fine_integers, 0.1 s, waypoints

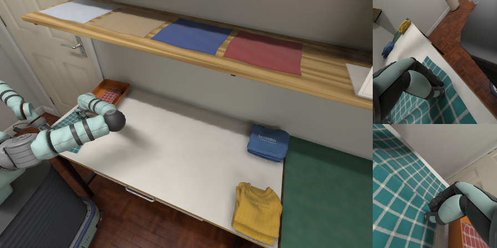R 486 -125 813, 1 1 -100, 29 96 1, 7, tips 12 26 105, 17 46 106, 4 46 105. L 297 -86 813, 0 -2 -100, 17 99 -2, 0, tips 12 -29 105, 18 -41 105, 3 -40 106. Base. Camera -149 -835 1641, 67 11 -74, 21 -98 5
48626,-12531,81280,4640,30945,166,740,1244,2628,10466,1728,4620,10574,376,4635,10523,29676,-8578,81291,2696,31282,-330,0,1234,-2909,10471,1785,-4065,10496,321,-3995,10564,0,0,0

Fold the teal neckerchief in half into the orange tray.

48717,-12481,81021,4627,30871,31,25,1244,3228,10466,1728,4020,10474,376,4135,10523,29660,-8610,81117,2703,31293,-365,0,1234,-3509,10471,1826,-3779,10477,326,-3784,10562,37,69,5
